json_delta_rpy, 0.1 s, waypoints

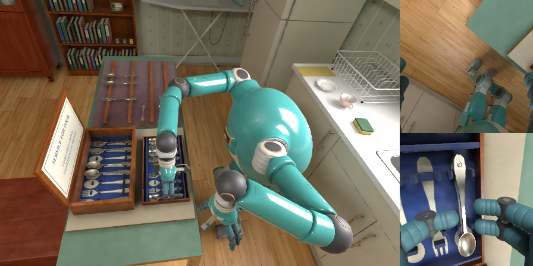R 453 243 46, -2 31 -95, 1 95 31, 14, tips 0 -16 129, 12 15 131, -12 15 130. L 319 440 186, -1 0 -100, 57 -82 -1, 126, tips 0 75 145, 12 -74 147, -12 -74 147. Base. Camera 485 718 914, -17 -66 -73, -98 14 10

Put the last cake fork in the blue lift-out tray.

{"right": {"position": {"x": -1.9, "y": -8.6, "z": 17.9}, "thumb": {"thumb_x": 0.0, "thumb_y": -0.1, "thumb_z": 0.0}, "index": {"index_x": 0.0, "index_y": 0.1, "index_z": -0.1}, "middle": {"middle_x": 0.0, "middle_y": -0.6, "middle_z": 0.0}}, "left": {"position": {"x": 0.1, "y": -0.1, "z": -0.5}}, "base": {"forward": 0.0, "left": 0.5, "turn_left": 0.0}}
